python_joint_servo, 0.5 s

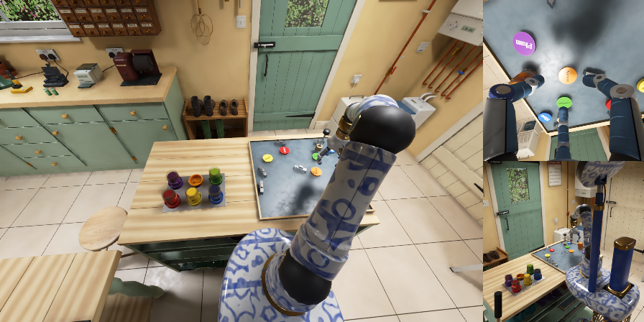R joints 36 36 3 85 -2 59 -75, 494 -294 145, 0 0 -100, 74 67 0, 69, tips 0 -42 147, 37 21 147, -37 21 147. Torso joints 582. Base. Head -4 50. Camera 17 145 742, 64 -5 -77, -8 -100 0
arm.servo_j([0.635, 0.632, 0.057, 1.482, -0.039, 1.030, -1.302])
arm.gripper.move(0.069)
arm.move_thumb(0.000, -0.042, 0.147)
arm.move_index(0.037, 0.021, 0.147)
arm.move_middle(-0.037, 0.021, 0.147)
torso.move(0.582)
base.move(0.000, 0.000, 0.000)
head.move(-0.077, 0.871)

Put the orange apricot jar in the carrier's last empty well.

arm.servo_j([0.745, 0.835, -0.002, 1.154, -0.008, 1.144, -1.273])
arm.move_index(0.037, 0.022, 0.147)
